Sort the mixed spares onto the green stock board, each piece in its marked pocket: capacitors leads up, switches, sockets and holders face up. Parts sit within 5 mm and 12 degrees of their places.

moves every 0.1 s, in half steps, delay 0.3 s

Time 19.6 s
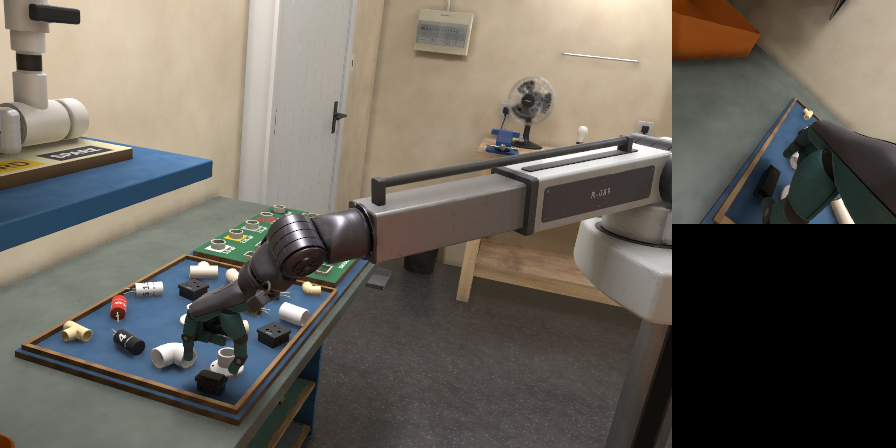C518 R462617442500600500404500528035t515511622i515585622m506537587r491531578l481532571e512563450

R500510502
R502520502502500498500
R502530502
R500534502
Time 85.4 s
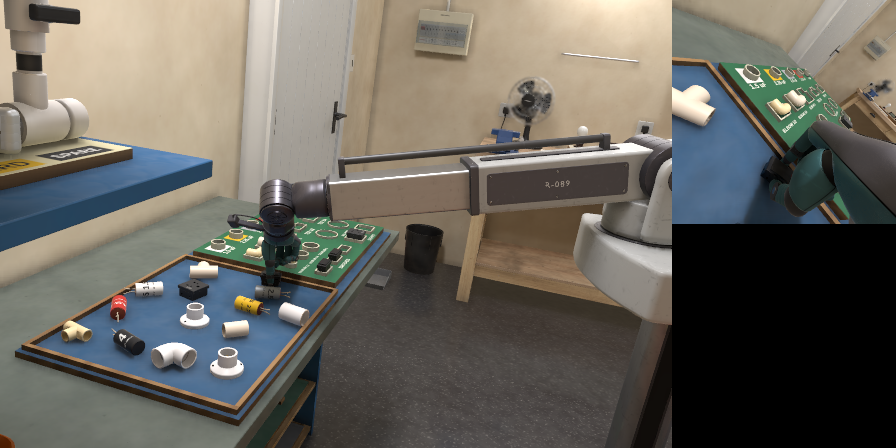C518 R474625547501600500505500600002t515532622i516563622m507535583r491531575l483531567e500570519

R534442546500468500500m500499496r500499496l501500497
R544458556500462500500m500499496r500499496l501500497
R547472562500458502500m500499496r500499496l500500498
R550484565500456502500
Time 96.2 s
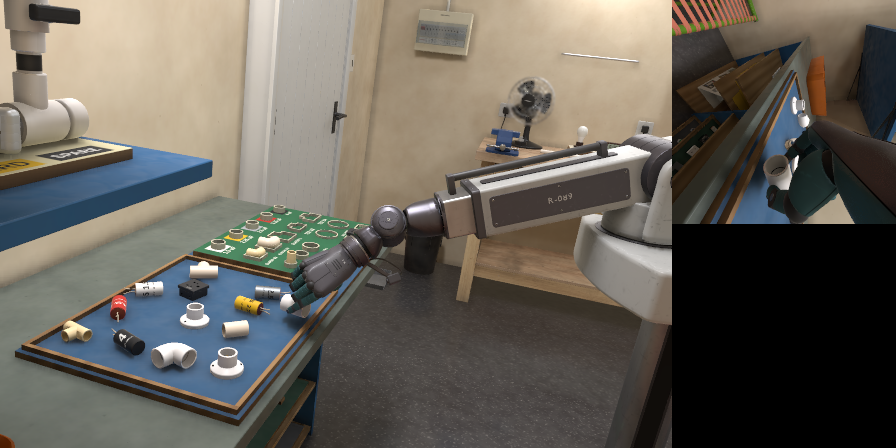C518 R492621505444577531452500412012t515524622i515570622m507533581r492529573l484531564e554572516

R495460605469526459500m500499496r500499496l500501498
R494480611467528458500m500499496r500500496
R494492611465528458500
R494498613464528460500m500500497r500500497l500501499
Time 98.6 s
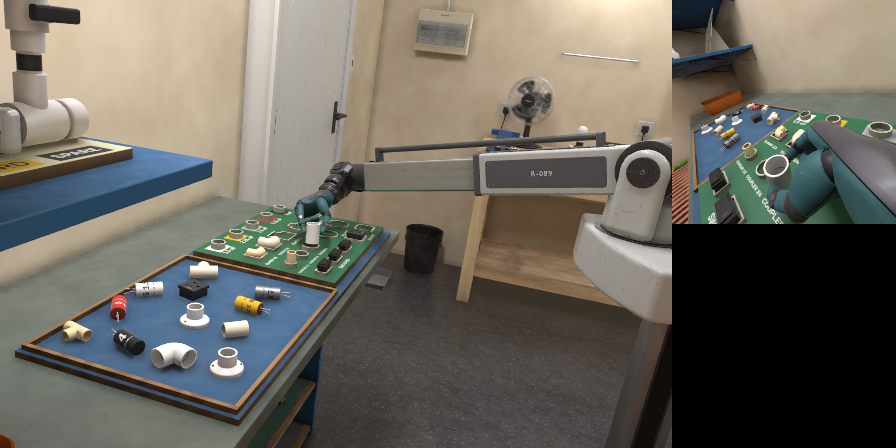C518 R494614599518557420402501479011t514525622i515570623m507533570r492529564l483531557e529582632

R500498498
R499498496
hold
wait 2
R498504500
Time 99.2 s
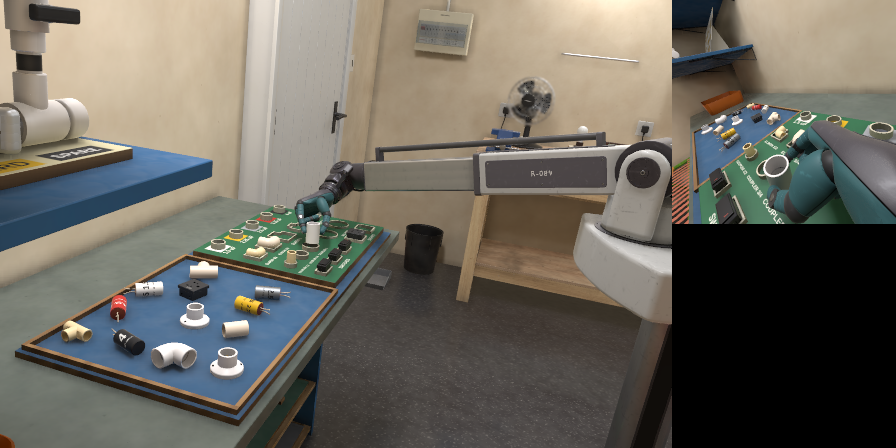C518 R494613599518557420402501479011t514525622i515570623m507533570r492529564l483531557e530582631

R496508501500500502500
R496510501
R498512500
R500512500
R500512500
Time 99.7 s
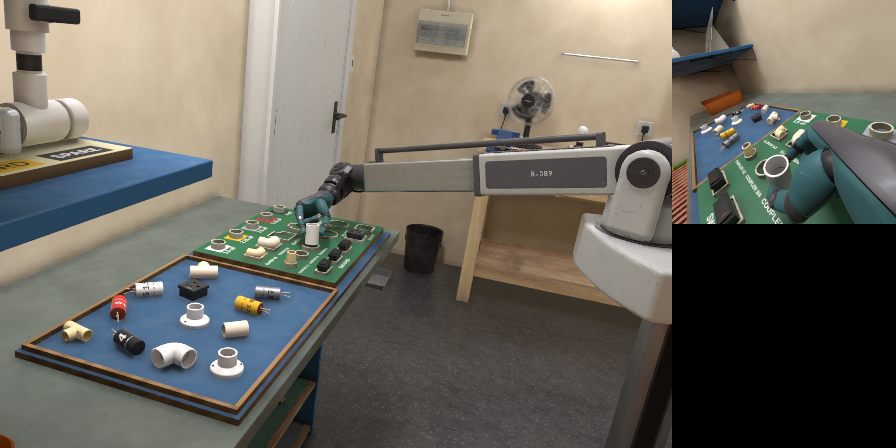C518 R493614599517557420402500479011t514525622i515570623m507533570r492529564l483531557e529582631

R500512500
R500498498
hold
hold
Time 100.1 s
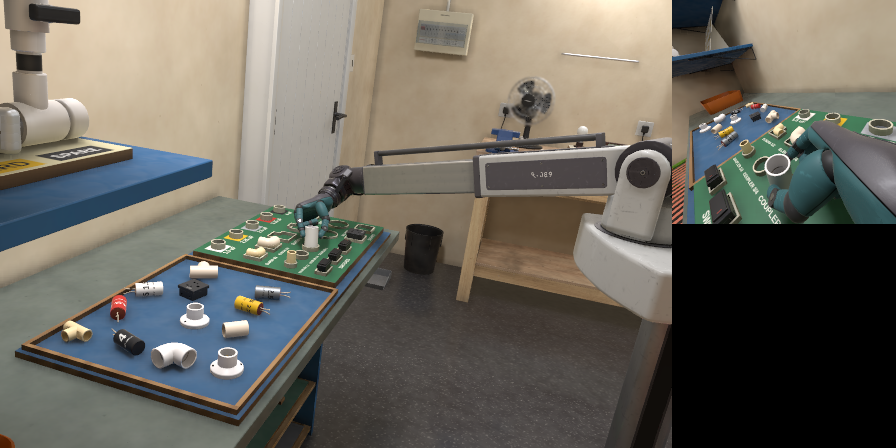C518 R493617600517557420402500479011t515525621i515570623m507533570r492529564l483531557e529584632

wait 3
R500498498500500502500
R502498498504500507500
R502500498505500507500
R502506498
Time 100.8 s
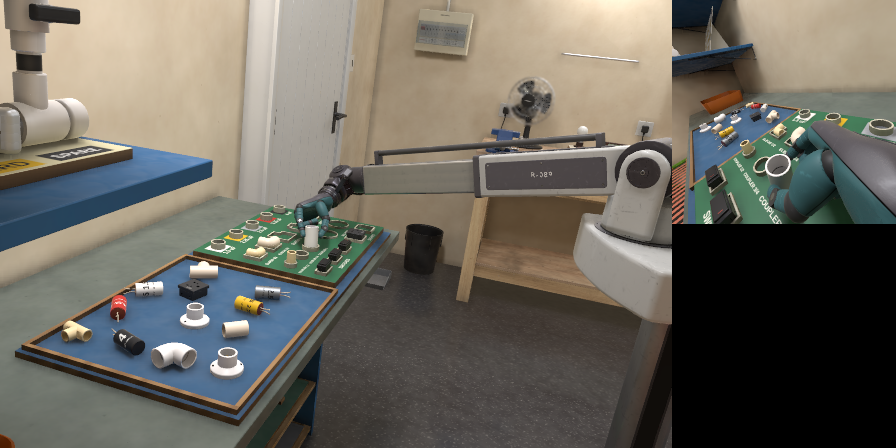C518 R493616599517557420402500479011t515525622i515570623m507533570r492529564l483531557e529584631

R500510498
R498512498
R498508498
hold
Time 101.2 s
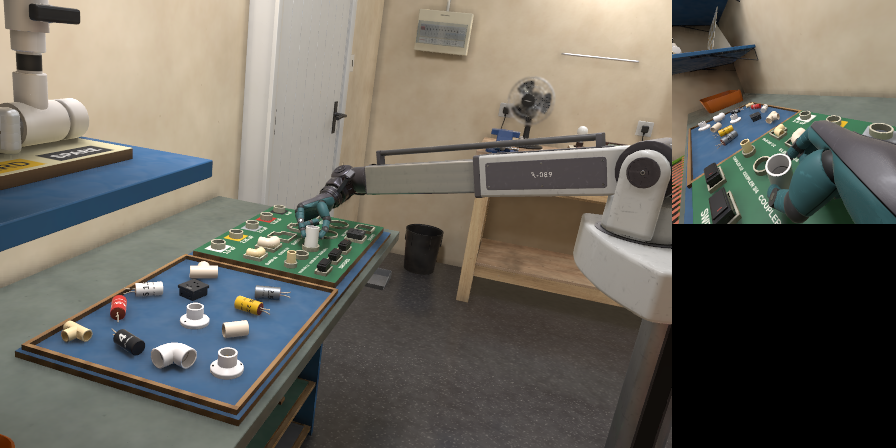C518 R494616599515560421402497479011t515526622i515570623m507533570r492529564l483531557e531584630

hold
hold
Rt501505499i501494499
R498500500500498500500t500501500i500501500r500500501
Rt500499500r500500501
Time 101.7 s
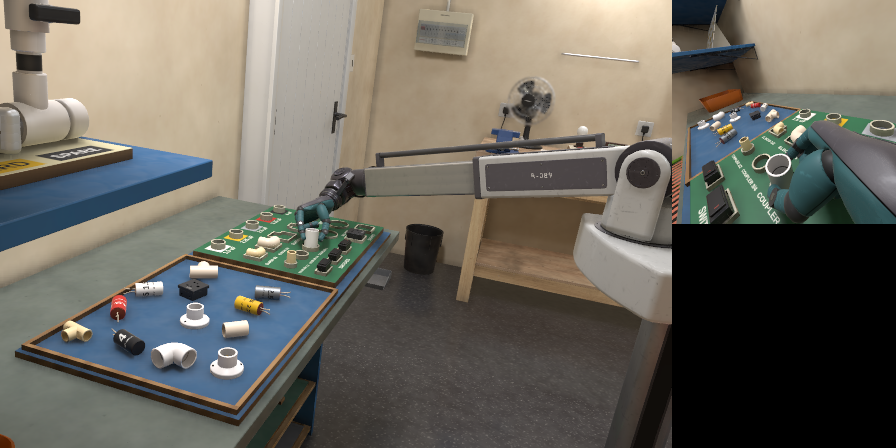C518 R494618599515560421402497479010t515526621i515570623m507533570r492529564l483531557e531585630

Rr500500499
R500500498t500499500i500501500r500500499
Rt500499500
Rt500495500i500505500m500500501r500500501
R500498500t500492500i500507500m500502505r500500504l499501504
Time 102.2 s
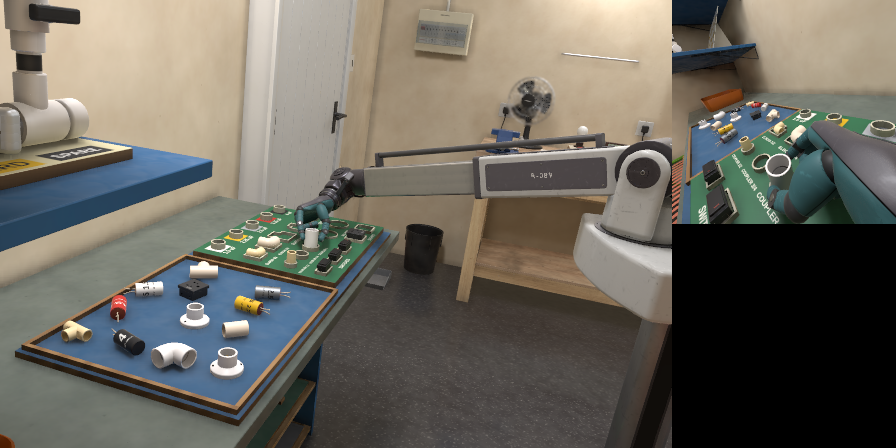C518 R494618599516560421402497478013t515524622i515571623m507533570r493529565l483531557e530585631

R500486500m500501510r499502509l499500508
R498468498502502500500m500502509l499500510
R496450489506500501500m499502508r499502508l500501507
R492442471513494504500m499502507r500501503l500500504
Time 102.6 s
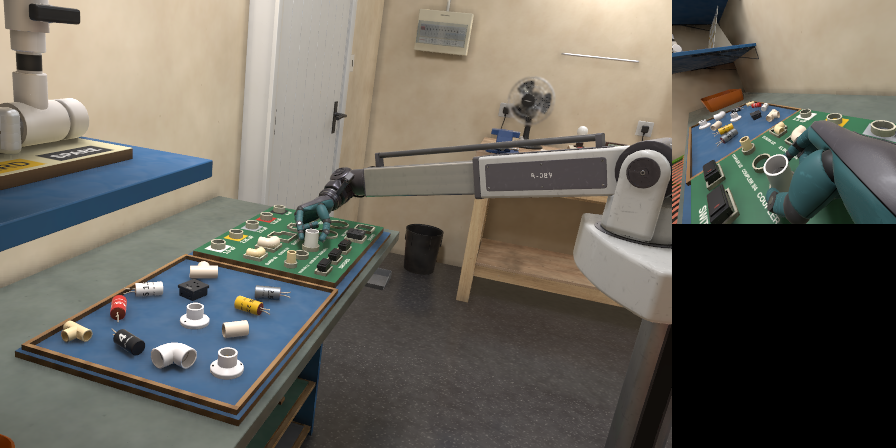C518 R494618599516560421402497478020t515520622i515576623m507533571r493529566l483531558e530585631

R482460438530482508500r500501503l500501504
R474486409546474513500m500501504
R470500392553470518500
R470506390553470520500
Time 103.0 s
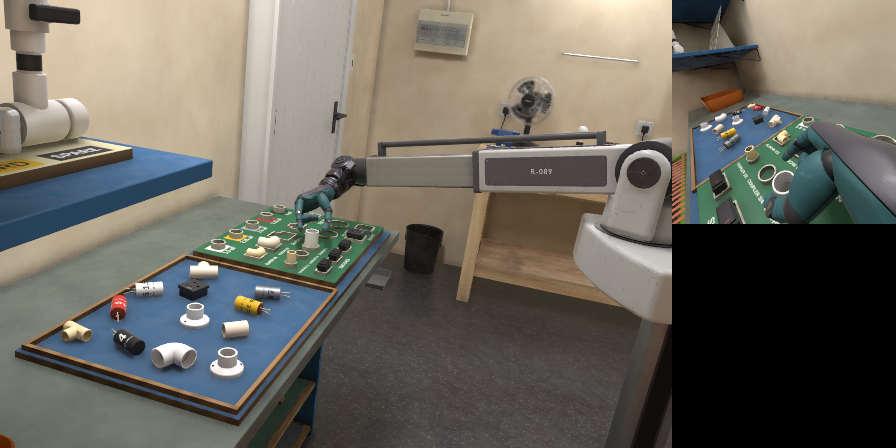C518 R493609596516564424403497477026t515516622i515579623m506535583r492531576l482532567e530576627

R472506391552470524500
R472506391550470527500
R474506391549470529500
R474508391547470533500
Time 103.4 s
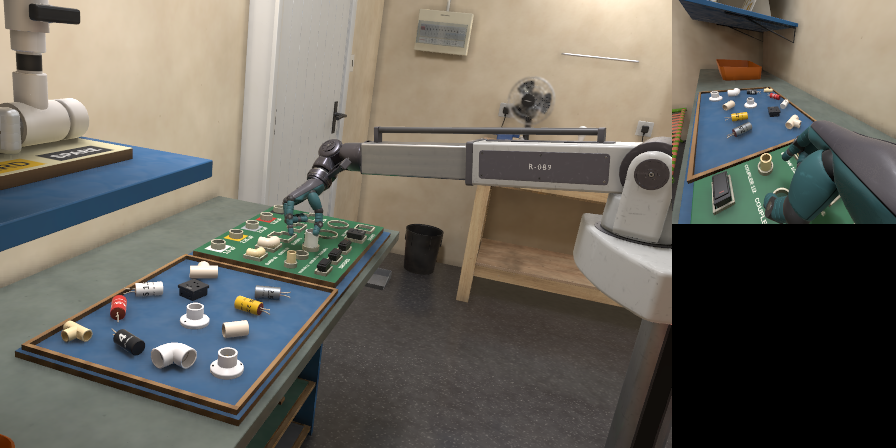C518 R487609577519587455410497457027t515516622i515579623m506536586r492532578l482532570e522564602

R476510393544470536500
R478510392542470538500
R479512394541470541500
R479512394537470544500
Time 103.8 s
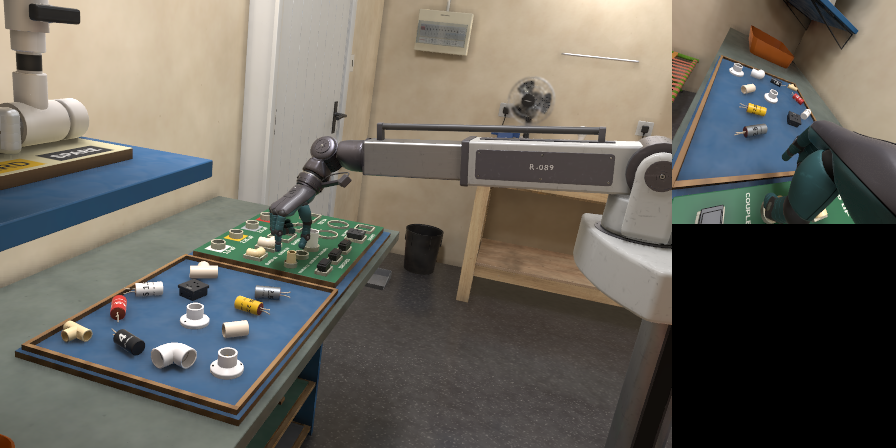C518 R482611556505600492422499437027t515516622i515579623m506536586r492532578l482532570e521558571

R477514396533470544500
R480516398532470547500
R480516408527474545500
R484516422520478541500
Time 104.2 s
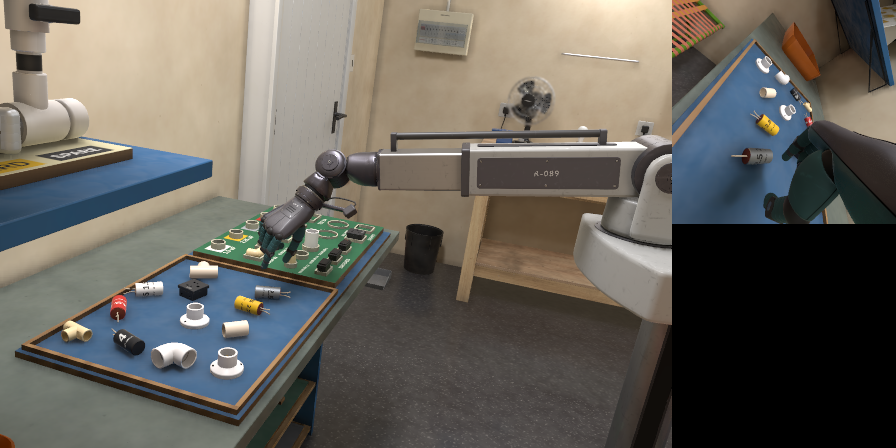C518 R476613534475595519438500421027t515516622i515579623m506536586r492532578l482532570e527560544

R487516445512482528500
R491518465508488519500
R495514485
hold
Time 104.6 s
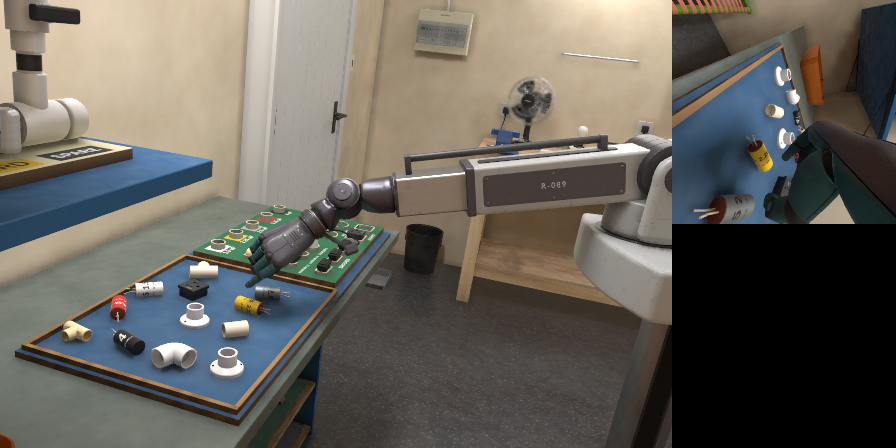C518 R471615515443577529455500411027t515516622i515579623m506536586r492532578l482532570e533568526

R498500502
hold
hold
hold
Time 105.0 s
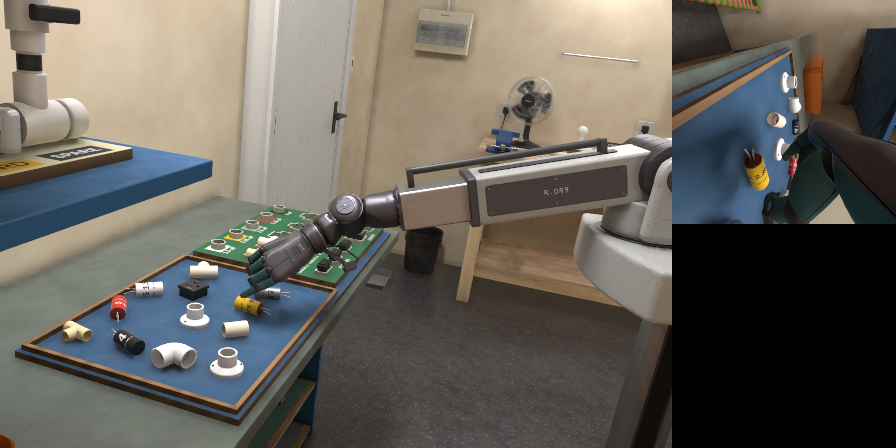C518 R470617510435571529459500409027t515516622i515579623m506536586r492532578l482532570e535572522

hold
R498500502
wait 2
R500500502
hold
R500506502t500503500i500495500
R500516502500500502500t500504500
R500528500
R500538500
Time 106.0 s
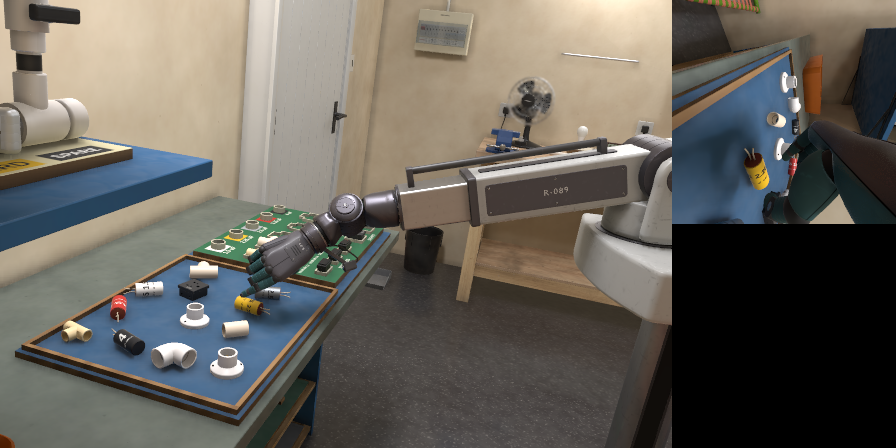C518 R470617511435571529459500409027t515516622i515579623m506536586r492532578l482532570e535572522

R500538500
R500528500t500501500
R500518500i500497500
R498508502498498500500t500497500i500501500
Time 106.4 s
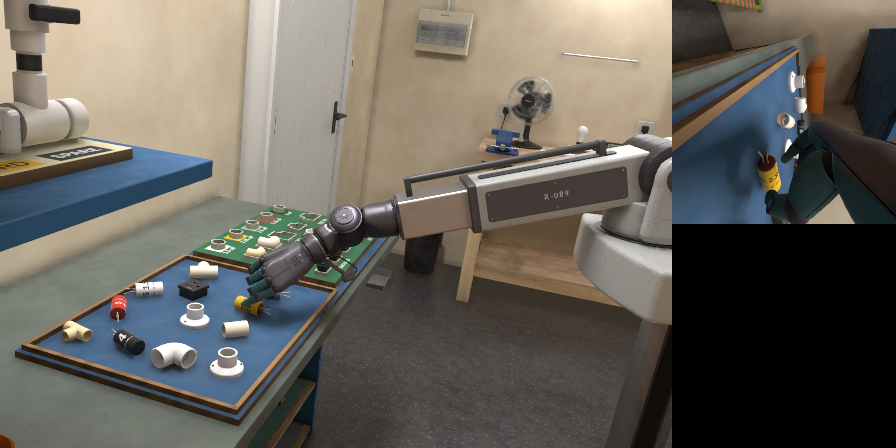C518 R470623510435570529459500409021t515519622i515575623m506536586r492532578l482532570e535577522

R498502502t500501500i500501500
Rt500504499i500498500
Rt501501500i500501500
Rt500503500i500498500
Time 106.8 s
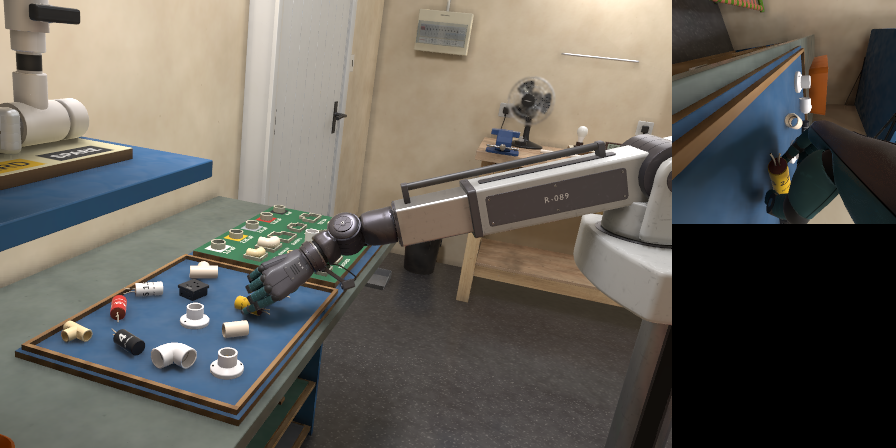C518 R470627510435570528460499408020t515519622i515573623m506536586r492532578l482532570e535581522

Rt500504500i500497500
Rt500504500i500497500
Rt500504500i500498500
Rt500503500i500498500
Rt500503500
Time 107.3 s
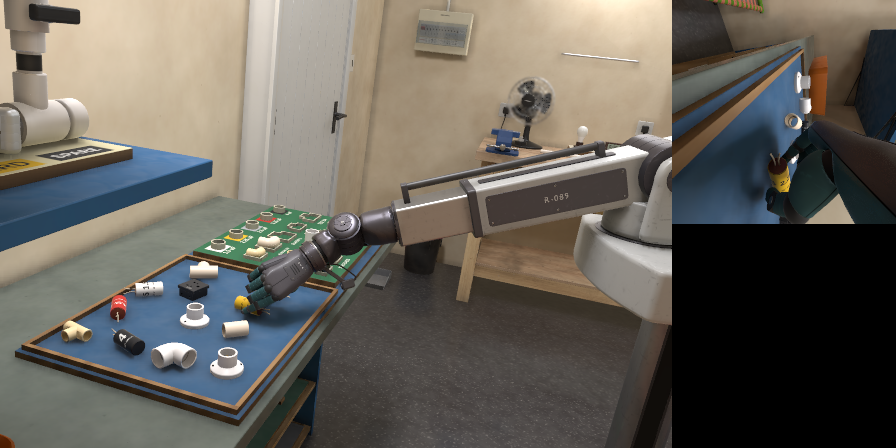C518 R470627510434570528460499408017t515523622i515572623m506536586r492532578l482532570e535581523

Rt500503500i500498500
Rt500503500i500498500
Rt500503500i500498500
Rt500499500i500497500
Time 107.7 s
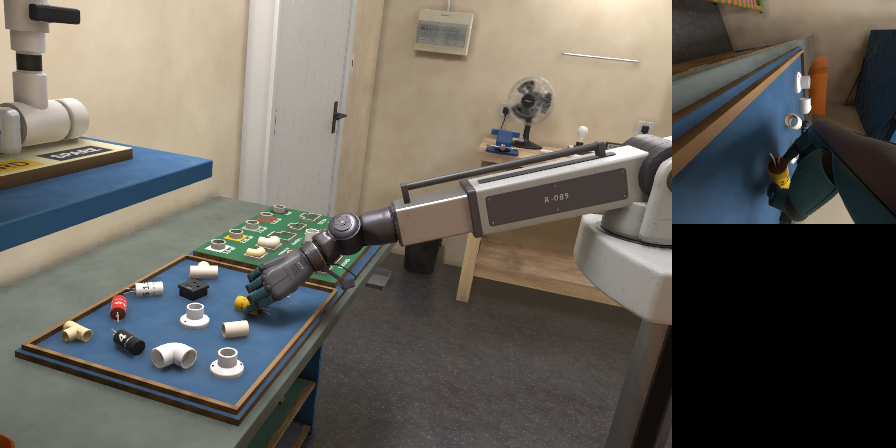C518 R470627510434570528460499408010t515527622i515569623m506536586r492532578l482532570e535581523

Rt500502500i500498500
Rt501507498i501494499m500499498r500499497l501500499
Rt501512496i501490498m500498496r500499496l501499496
Rm500498496r500499496l502499496
R500492502t501512497i501489498m500498496r500499496l502499496
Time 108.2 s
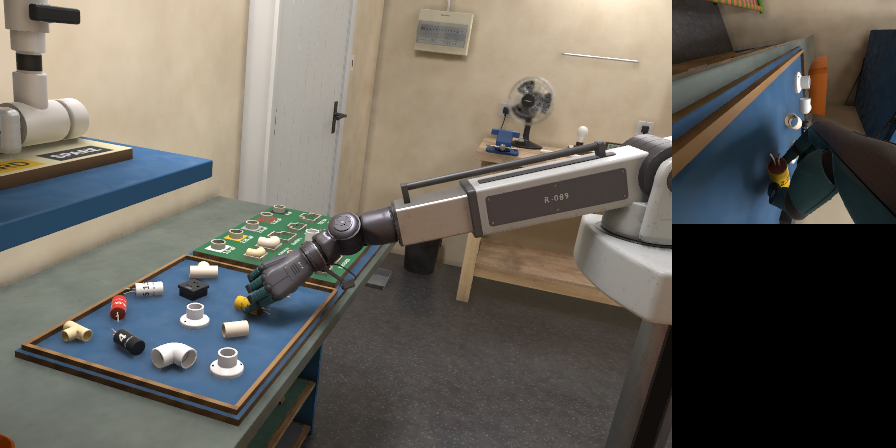C518 R470627510434570528460499408009t515528622i515568623m506536586r492532578l482532570e535581523

R500478502t501511497m500498496r500499496l502500496
R497456507499504496500m500499496r500499496l501499496
R493436516496508493500m500499496r500499496l501499496
R489428535493518485500m500499496r500499496l500499496
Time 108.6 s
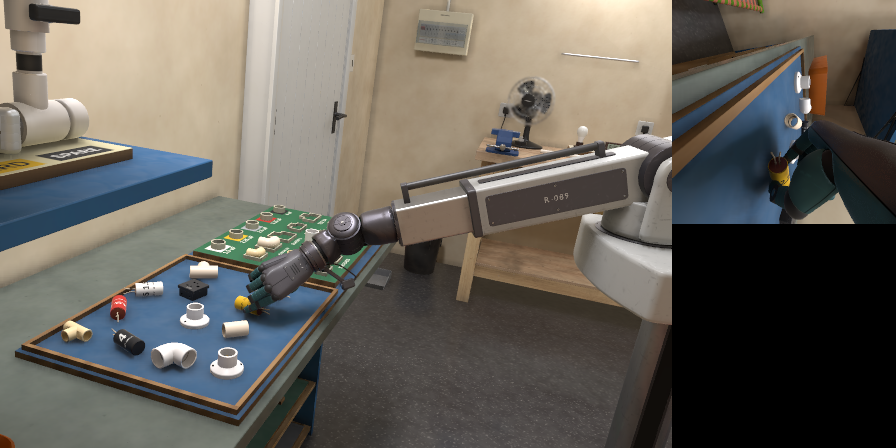C518 R470626510434570528460499408006t515530621i515567623m506534582r492530574l483531566e535580523

R480434555487528478500t500510497m500499496r500499496
R476448572482536473500m500499496r500499496
R472466585478544470500m500499496r500500496l500501498
R469482592473546469500
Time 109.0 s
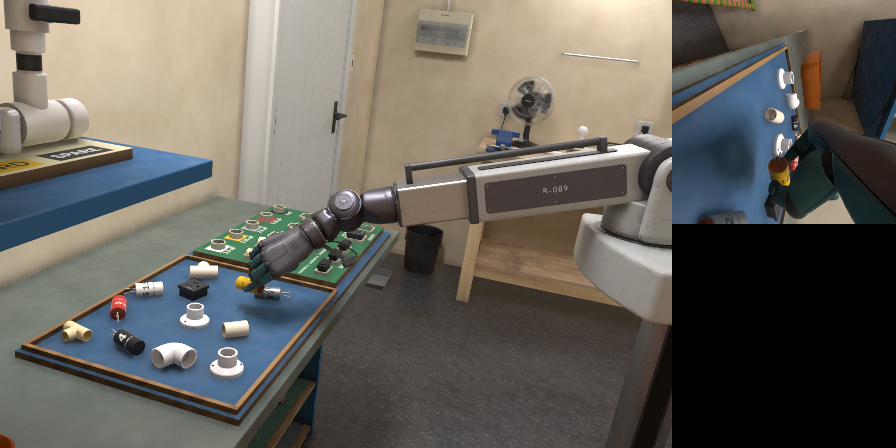C518 R469615514440574530454499411005t516530621i515567623m507533578r492529570l484530560e533569524

R468492594469548469500m500500497r500500497
R470496596468548472500
R471498598466548474500
R471498598463546479500m500500498r500500498
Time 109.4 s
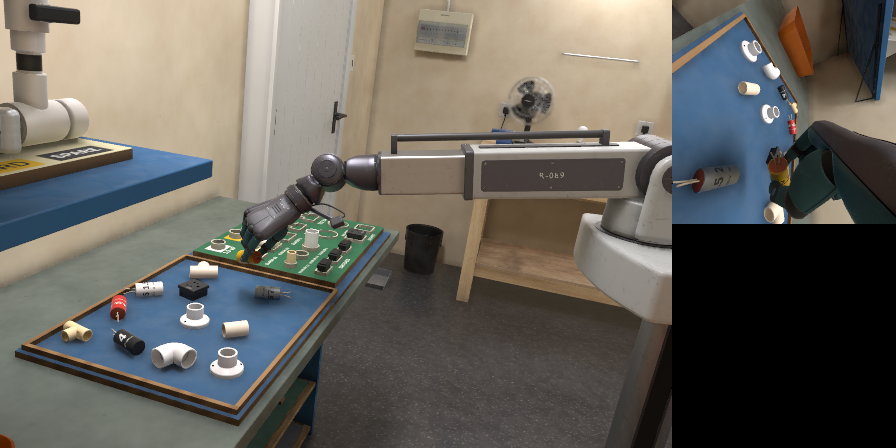C518 R465607530467589531430499428004t515530621i515567623m507532573r492529566l483531557e522558535

R473498597462546483500
R475498599460548485500
R475500599459548488500
R475500599460546492500
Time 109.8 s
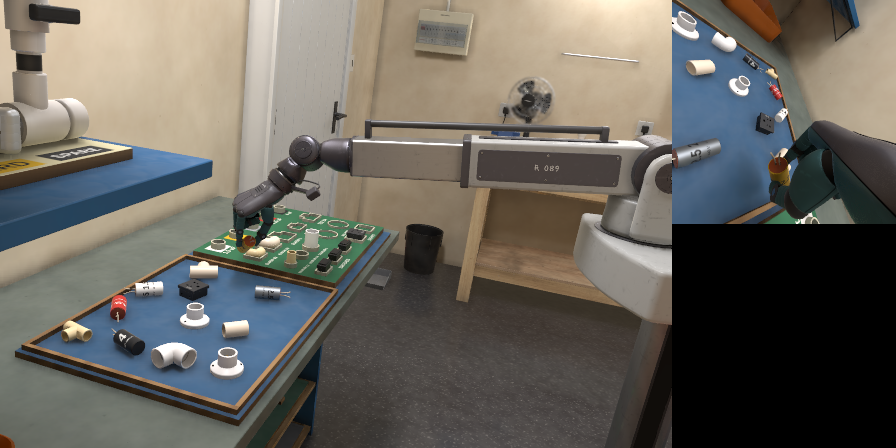C518 R459607550493599513410499456004t515530621i515567623m507532571r492528565l483531557e510554553

R477502598458546496500
R479502598459546500500
R481502598458546504500
R481502598459548508500
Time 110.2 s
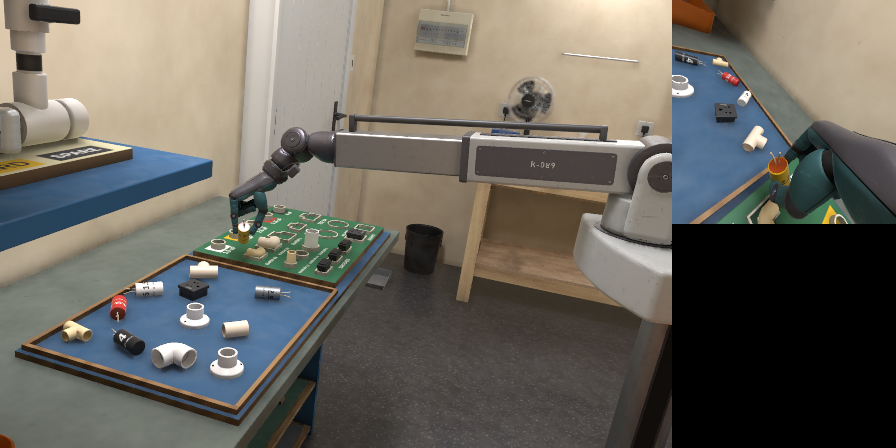C518 R454607569502599484401500489004t515530621i515567623m507532570r492528564l483531556e504555576

R483506597460548512500
R484510591462544514500
R486512582468540515500
R488516564474534513500
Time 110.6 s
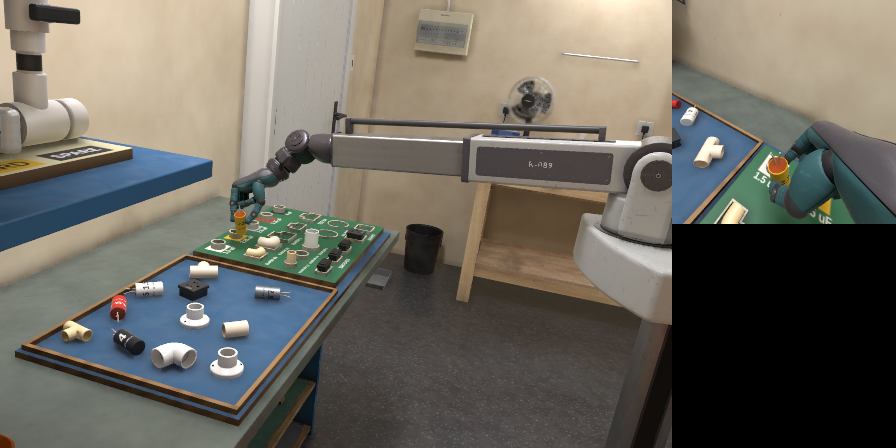C518 R449607589490589456403500523004t515530621i515567623m507532570r492528564l483531556e504560597

R492524542484524509500
R495520524491512506500
hold
R500502500500502502500
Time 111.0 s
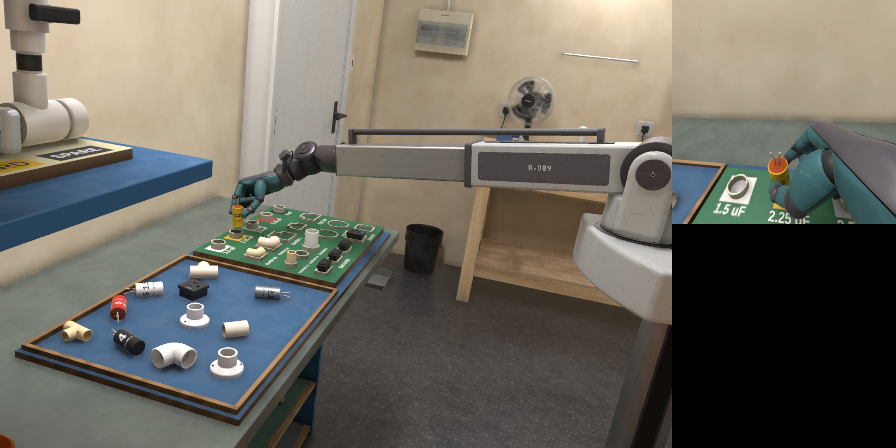C518 R446608604470576443412500547004t515530621i515567623m507532570r492528564l483531556e508569610

hold
hold
R500502498
R502506498502500502500
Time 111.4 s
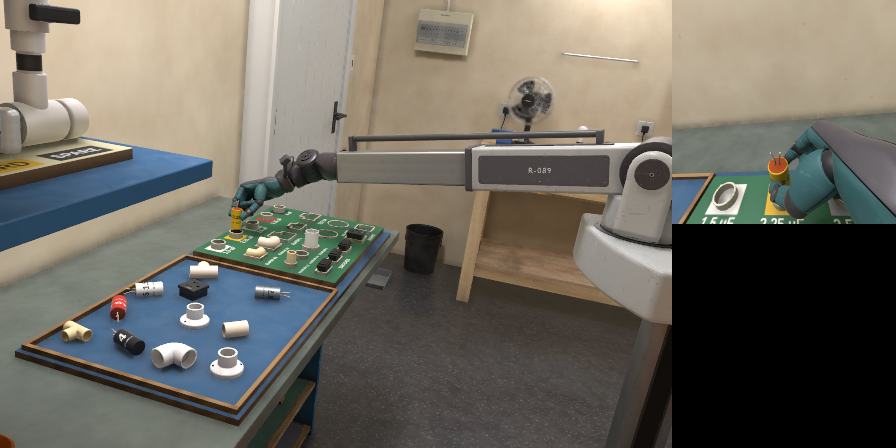C518 R445611608462571441416500554004t515530621i515567623m507532570r492528564l483531556e509573612

R503510495503500505500
R503510495
R502512498
R500512500
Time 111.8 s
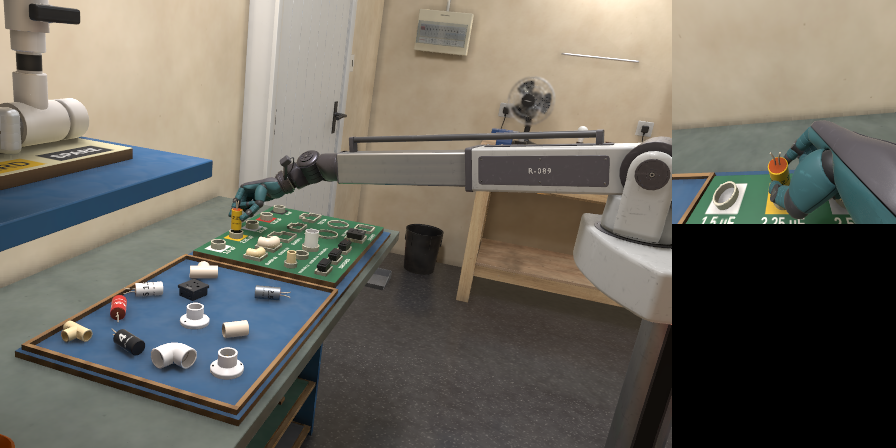C518 R445612608461571441416499554004t515530621i515567623m507532570r492528564l483531556e510574611

R498512500
R500512500
R500512498
R500512500
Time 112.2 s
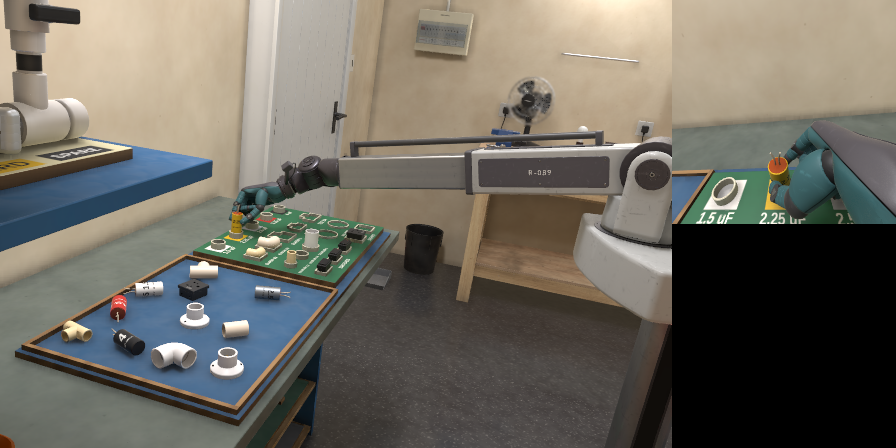C518 R445614607460571442416497554004t515530621i515567623m507532570r492528564l483531556e511577611

R498510500
R500506500
hold
R498500500
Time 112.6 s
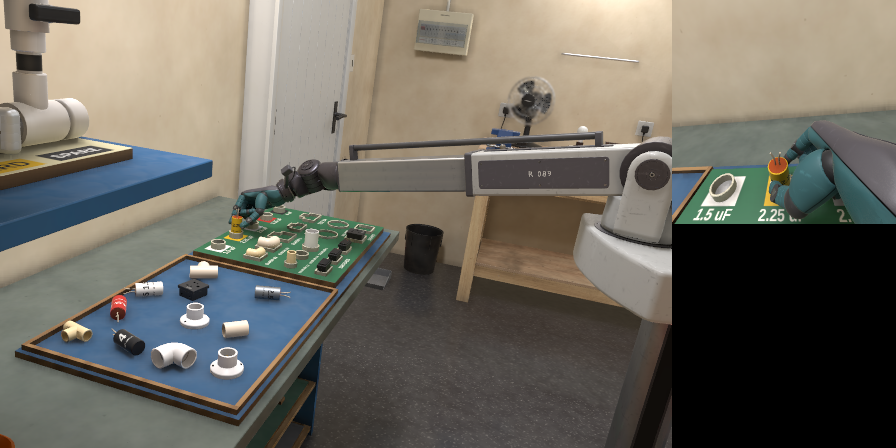C518 R445617607460571442416497554004t515530621i515567623m507532570r492528564l483531556e511579611

R498500500
hold
hold
hold
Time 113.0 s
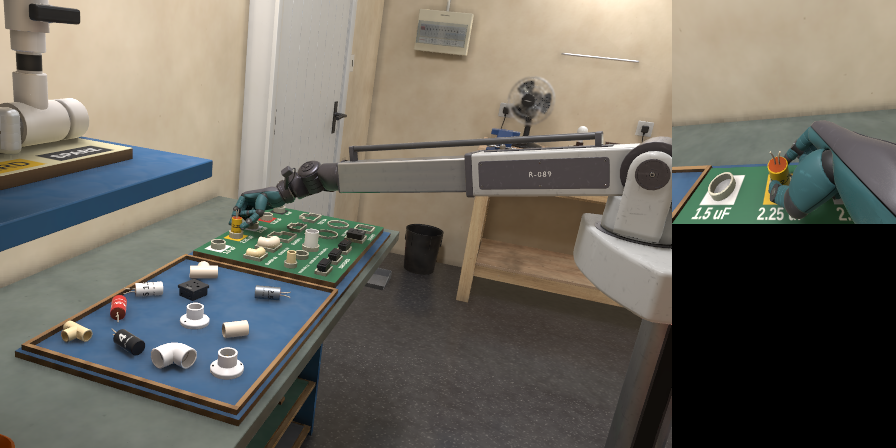C518 R445617607460571442416497554004t515530621i515567623m507532570r492528564l483531556e511579611

hold
R500500498500498500500t500506498i501493499
Rt500501500i500499500r500500499
R500500500500498500500t500499500i500501500r500501500
Rr499500500
Rt500499500r500500499
Rt500499500i500501500r500500499
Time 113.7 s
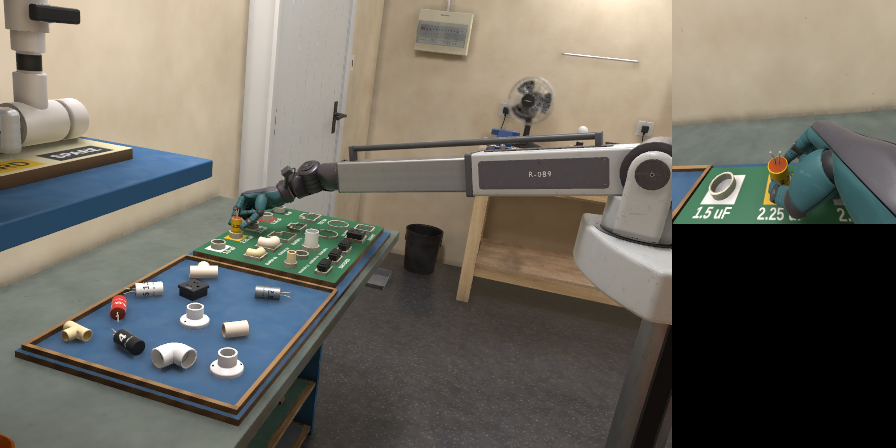C518 R445617607460571442416497554006t515530622i515569623m507532570r492528564l483531556e511579611

Rt500496500i500504500
R498498498t500490500i500509500m500500503r500500504l500500502
R498486498500502500500t500489500i500510500m500502510r500499506l500500509
R499468496i500506500m500501508r499501509l500500507
R500448482504502497500m500502511l499501509
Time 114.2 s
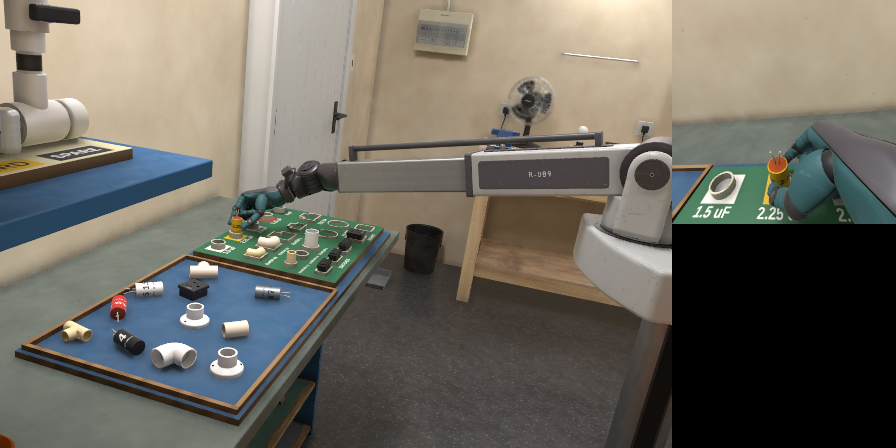C518 R446617607461571441415497553011t515526622i515572623m507532570r493529564l483531557e511579611

R499436464507504495500t500498500m500500506r499501504
R498440429511506492500m500501505r500501503l500501506
R498458398516508489500m500501503r500501502l500501502
R496476380518510486500r500501502l500501502
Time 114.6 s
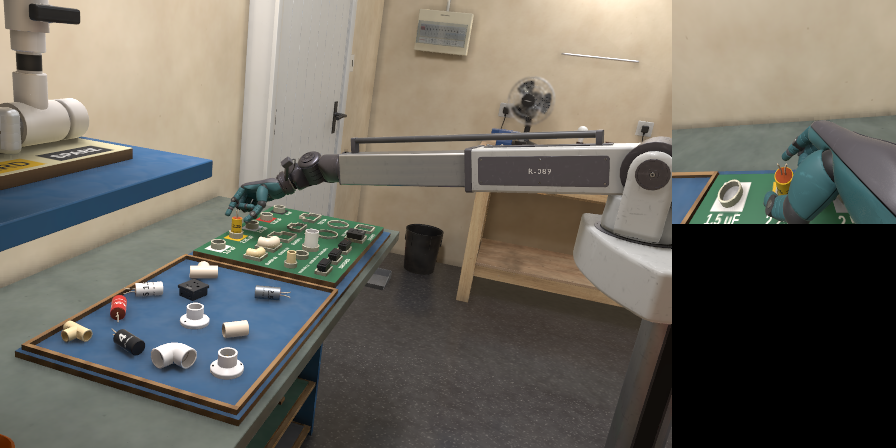C518 R445609605461572443416497554025t515517622i515580623m507533581r492529574l482531566e511574609

R495490374519510484500m499501502r500501501l500501502
R495496374519510484500m499502501
R495498374519510484500
R495500374519510484500m500501501
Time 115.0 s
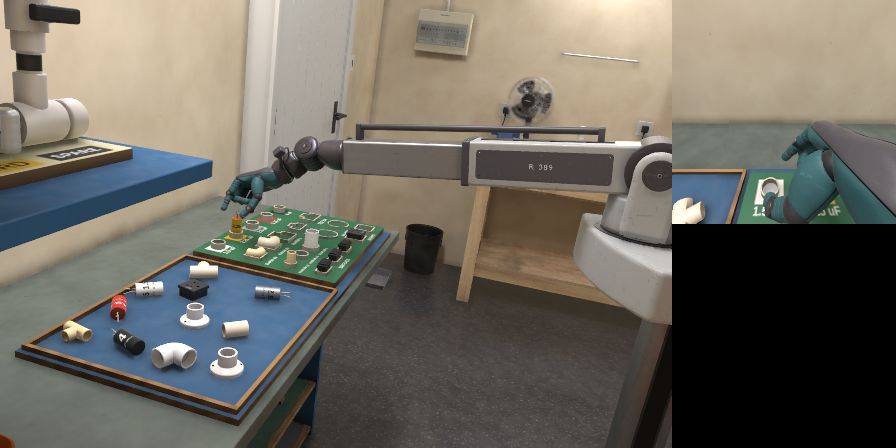C518 R445602585464581454420498560026t515516622i515580623m507534585r492531577l482532569e510562587

R495500374519508482500
R496498376517510482500
R496498376517510482500
R496500376517510482500
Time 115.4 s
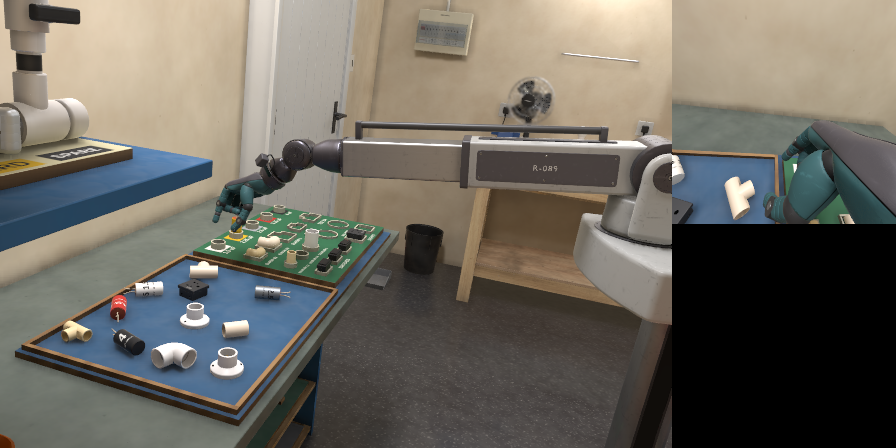C518 R445602559471590469424498565027t515516622i515580623m506536586r492531578l482532570e507557557

R496500376516510480500
R496500376516510480500
R496502378516510480500
R494512379515510481500
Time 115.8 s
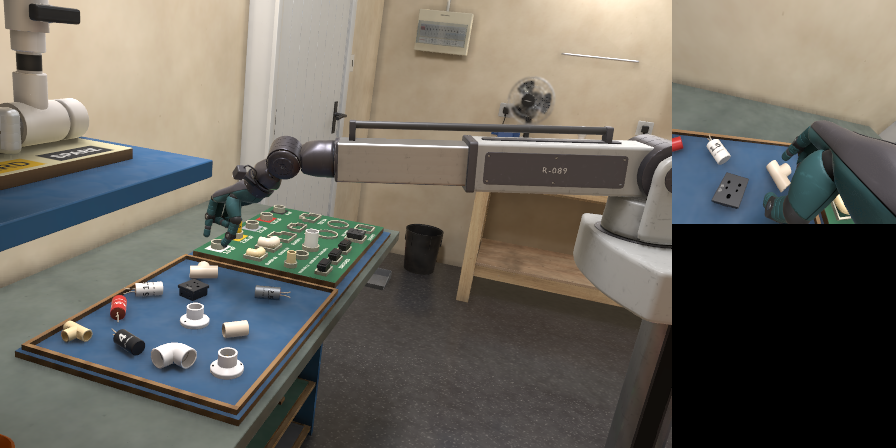C518 R445602533481596482429499570027t515516622i515580623m506536587r492531578l482532571e502553528

R495524383515510481500
R494542401511508484500
R497554425509506486500
R498554458
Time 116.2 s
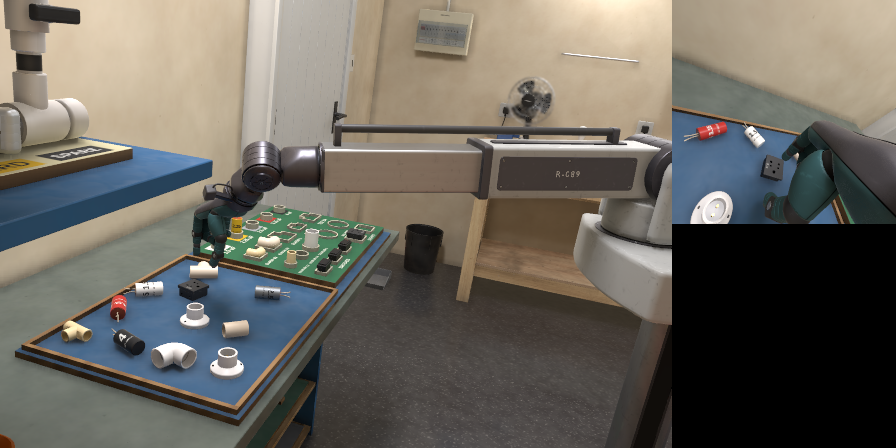C518 R444604508493600494434499576027t515516622i515580623m506536587r492531578l482532571e494552500

R498544482
R500524498
hold
R500500502
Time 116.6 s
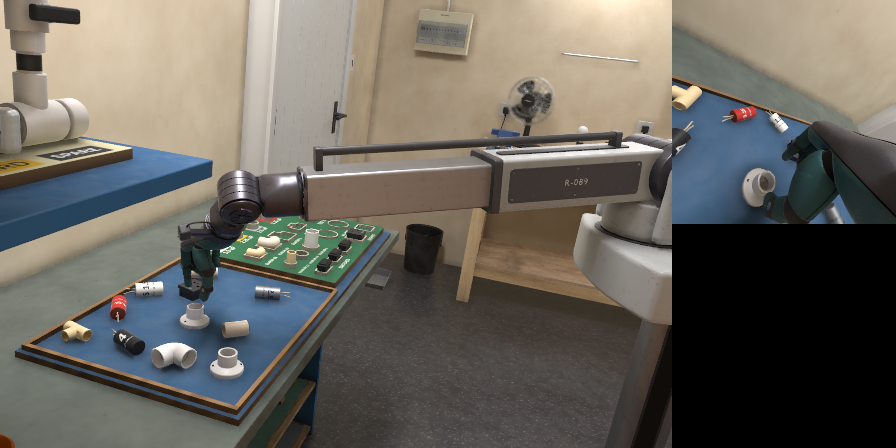C518 R444614494500600501437500578027t515516622i515580623m506536587r492531578l482532571e488560481

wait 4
R500498502
hold
hold
hold
R499508504500502500500
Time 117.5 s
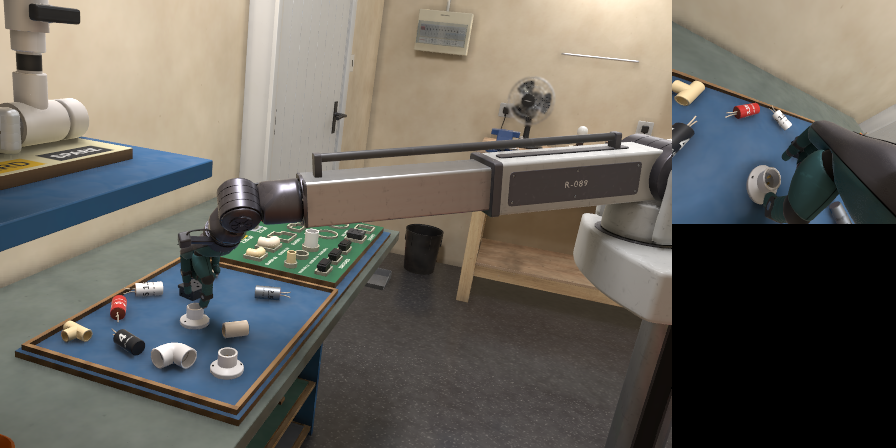C518 R444616494501600500437500578027t515516622i515580623m506536587r492531578l482532571e488562481

R499518504
R501526504500504500500
R501530504
R500526502
R500520502
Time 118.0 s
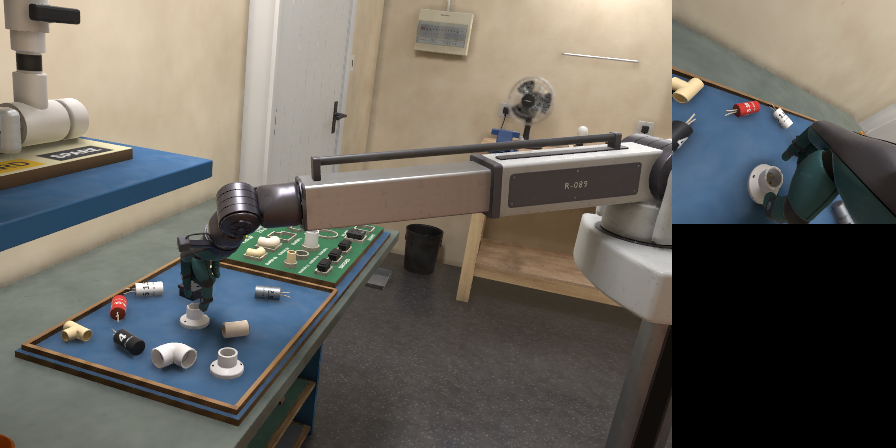C518 R444618495500600500438500579027t515516622i515580623m506536587r492531578l482532571e488564481

hold
hold
hold
Rt500502500i500496500
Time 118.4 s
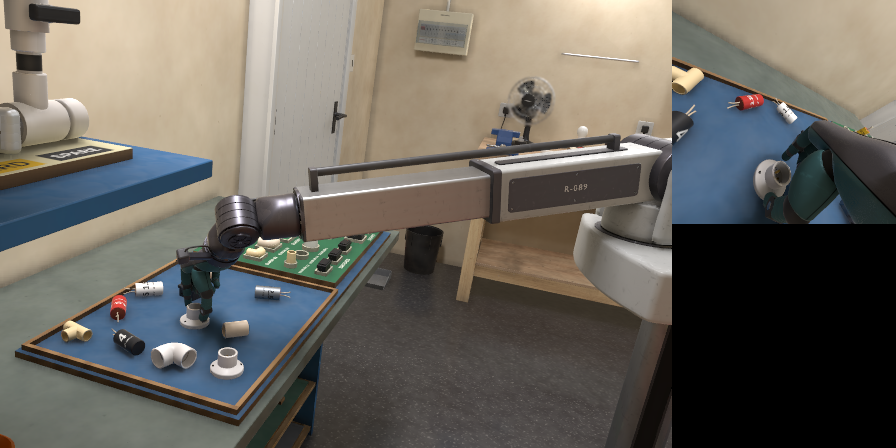C518 R444623495500600501439500579027t515516622i515580623m506536587r492531578l482532571e488568481

R498500502t500504500i500495500
Ri500495500
Ri500495500
Ri500495500
Rt500501500i500495500
Rt500503500i500495500
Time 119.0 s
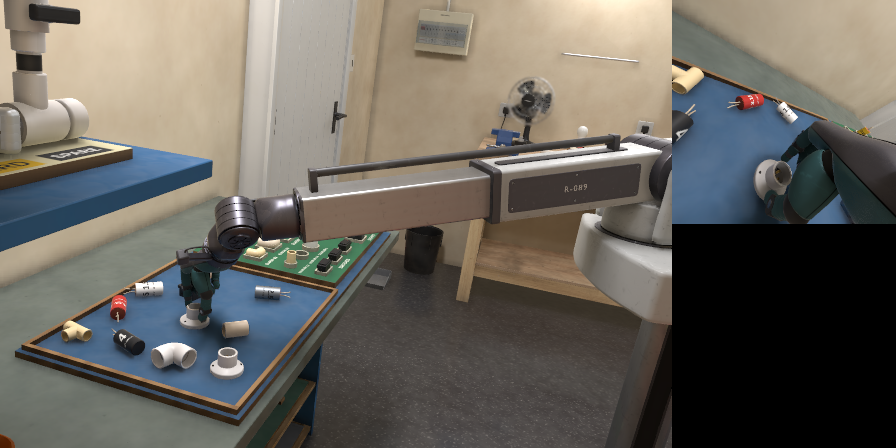C518 R444623495500600501439500579022t515519622i515575623m506536587r492531578l482532571e488569481

Rt500504500i500495499
Rt500504500i500494499
Rt500504500
Rt500501500i500502500
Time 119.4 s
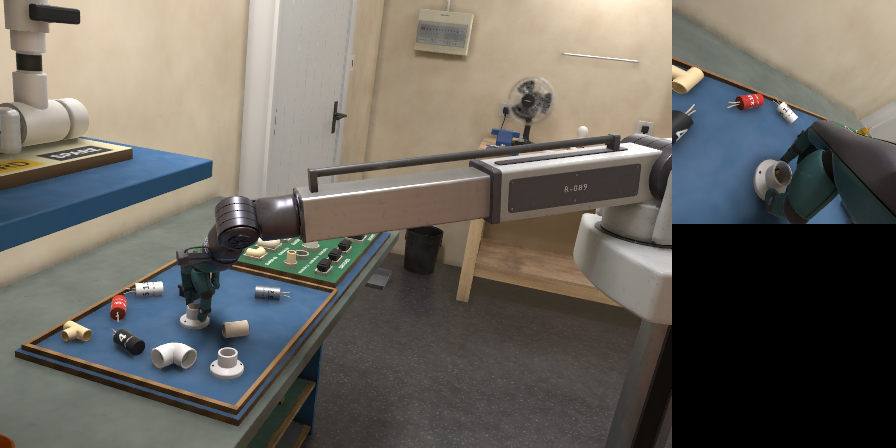C518 R444623495500600501439500579017t515521622i516569623m506536587r492531578l482532571e488569481

Rt500504499i500501500m500500499l501500500
Rt500508498i501496499m500499496r500499496l501499497
Rt500511497i501491498m500498496l502499496
R500492502m500498496r500499496
R500476502t501509498m500498496r500499496l502499496
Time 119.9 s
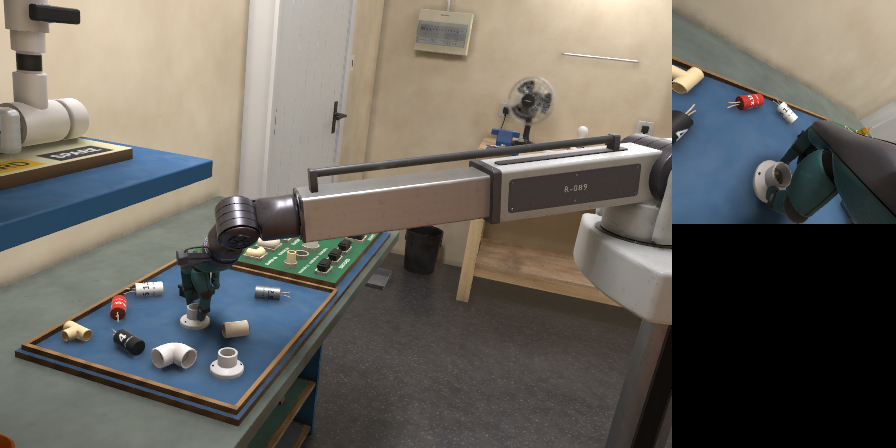C518 R444623495500600501439500579012t515524622i515567622m506536587r492531578l482532570e488569481

R504454507500498498500m500498496r500499496l501499496
R507434517500494498500m501499496r500499496l501499496
R515420536500486500500m501499496r500499496l501499496
R525418562500476500500i501491499m500499496r500499496l501500497
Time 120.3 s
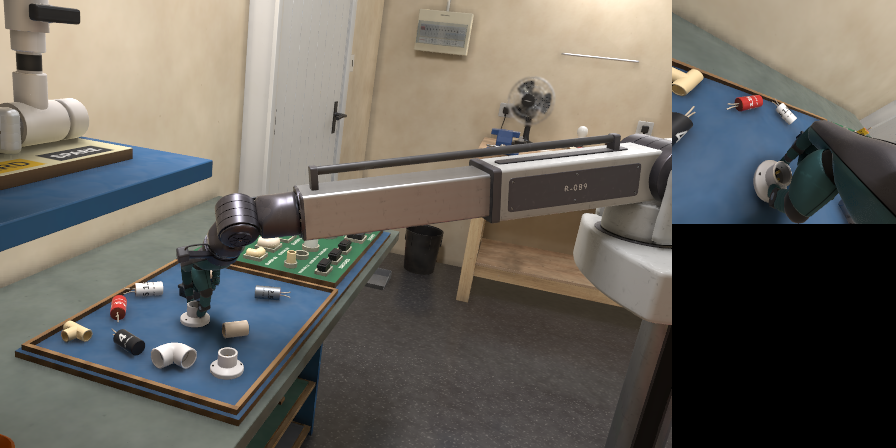C518 R444621495500600501439500579009t515526621i515566622m506534582r492530574l483531566e488567481

R536434587500466500500m500499496r500499496l501500497
R545458601500460500500t502510497m500499496r500499496
R548476609500456500500t502512497i502488497m500500496r500500496l500501498
R549490615500454500500
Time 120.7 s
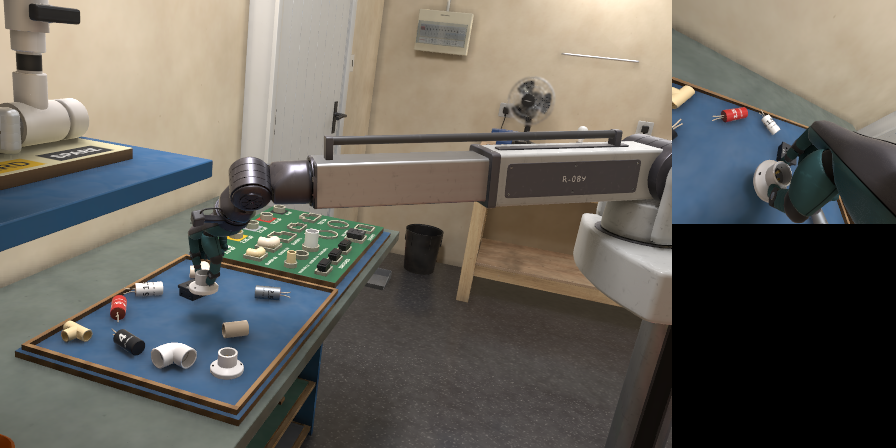C518 R447606502501600501431500573008t515526621i515566622m507533577r492529569l484530560e493554489

R549498615500454500500
R549500615500454500500t501513497i501488498m500500498r499500497
R549500613500456500500
R548500609500456500500
